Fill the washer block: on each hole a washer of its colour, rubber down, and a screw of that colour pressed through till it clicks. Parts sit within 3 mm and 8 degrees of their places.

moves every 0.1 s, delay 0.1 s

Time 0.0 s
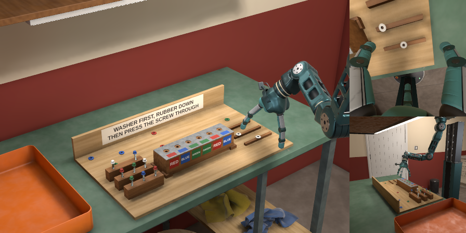C529 R578727631491599512598510486148t500416653i573542653m427542653e610677556

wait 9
R500498500
R501486501503501501500
R503472502507502502500
R505458503512503503500
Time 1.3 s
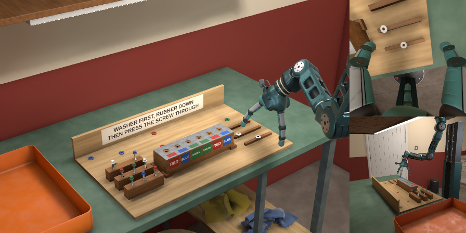C529 R578723631491598515598512485148t500416653i573542653m427542653e611677556

R507449504516504504500
R508445505519505505500
R508444506521505506500
R508444506523505507500
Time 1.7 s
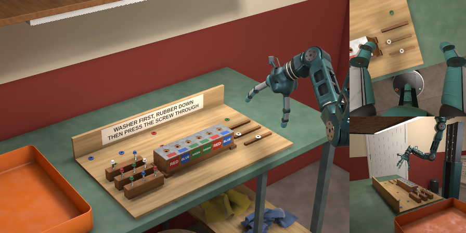C529 R581702634487591539596521483148t500416653i573542653m427542653e612679549

R508445507523505507500
R508445507522505507500
R508446507521504507500
R508451507517503506500
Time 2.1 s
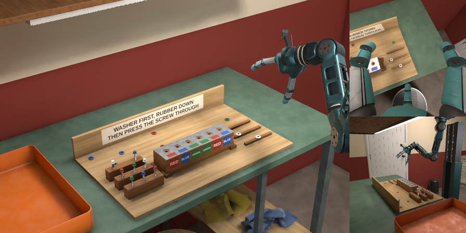C529 R585678637482572567592536486148t500416653i573542653m427542653e614681543

R507458506513502505500
R505468505509502503500
R503479504505501502500
R501490502
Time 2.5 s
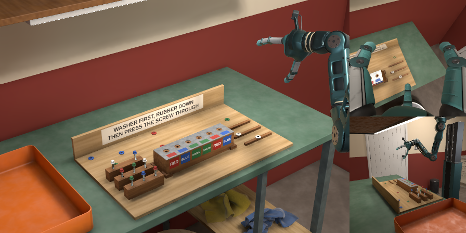C529 R587661640481558579590543490148t500416653i573542653m427542653e615681544

R500497500501500500500
hold
hold
hold
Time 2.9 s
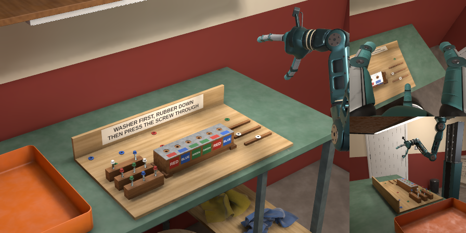C529 R587660640481557580590543491148t500416653i573542653m427542653e615680545

B500500506
B500500517
B500500531
R499500500 B500500544
B500500554
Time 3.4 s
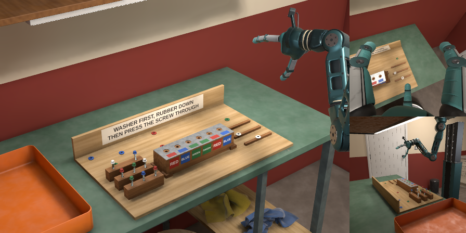C529 R584660639478557579590543493148t500416653i573542653m427542653e613680545

R498500499 B500500563
B500500569
B500500575
B500500579
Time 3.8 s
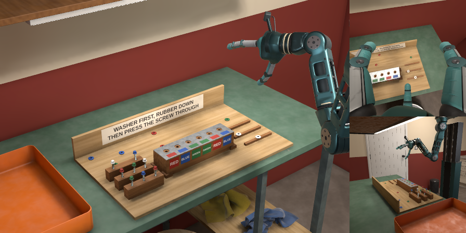C529 R559660629464557573589543511148t500416653i573542653m427542653e607680542

B500500579
B500500578
B500500575
B500500570
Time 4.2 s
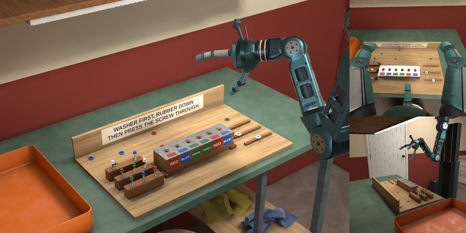C529 R533660611448557563585543531148t500416653i573542653m427542653e600680538

B500500562
B500500552
B500500542
R500500501 B500500530
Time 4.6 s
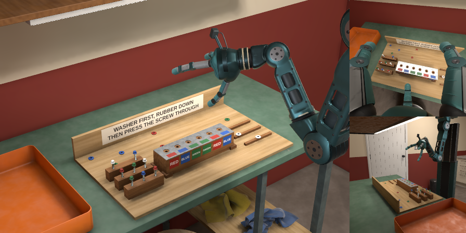C529 R515660593437557552578543546148t500416653i573542653m427542653e594680533

B500500518
R501499502 B503500506
B514500500
B530500498
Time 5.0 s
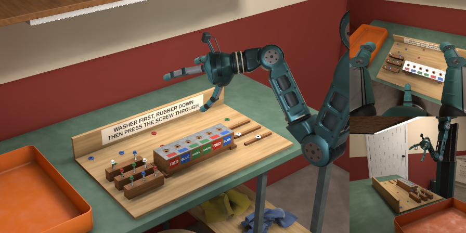C529 R510660586434557548574543551148t500416653i573542653m427542653e593680532

B543500499
B550500500
R494504503 B548500500
B538500500
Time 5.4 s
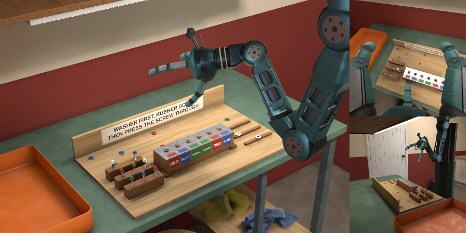C529 R497659594434557548574543551148t500416653i573542653m427542653e579680539

B520500500
hold
hold
hold
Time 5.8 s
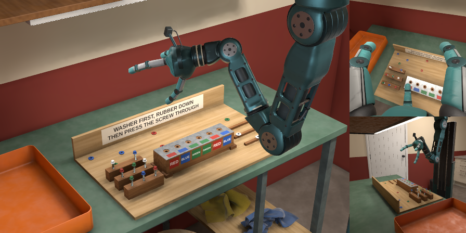C529 R486661600434558548575543550148t500416653i573542653m427542653e569680545

hold
hold
hold
hold
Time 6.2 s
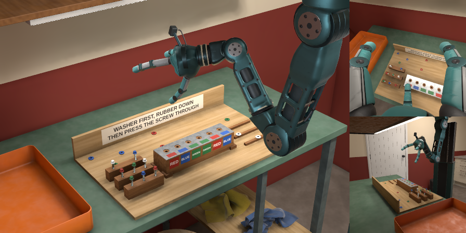C529 R488660599434557548575543551148t500416653i573542653m427542653e570680544

hold
hold
hold
hold
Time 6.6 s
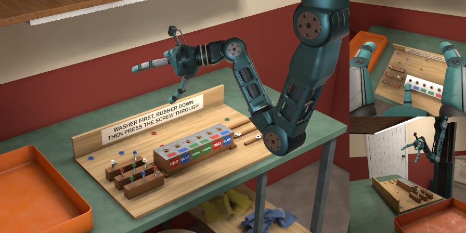C529 R488660599434557548574543551148t500416653i573542653m427542653e570680544

R498505501e500504500
R500511500e500511500
R501517499e500518500
R501522499e501521499
